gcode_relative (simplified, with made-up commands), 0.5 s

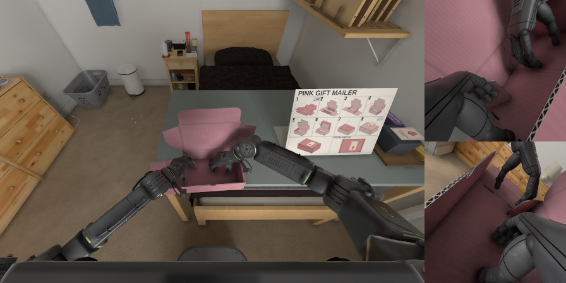R 453 -36 814, 0 1 -100, 10 100 1, 47, tips 13 12 104, 18 71 105, 4 71 105, -10 74 102, -23 75 92. L 437 108 836, 22 -9 -97, -91 35 -24, 54, tips 13 -6 105, 18 -73 105, 3 -73 105, -11 -74 102, -23 -75 91. Base. Head 0 52. Camera 125 1 1437, 62 0 -79, 0 -100 0

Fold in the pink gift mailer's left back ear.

T1 G91 G1 X-0.1 Y-0.7 Z0.0 A0.0 B0.0 C0.0 S53.0
T2 G91 G1 X13.5 Y-13.7 Z0.0 A-0.6 B-1.9 C5.9 S54.9
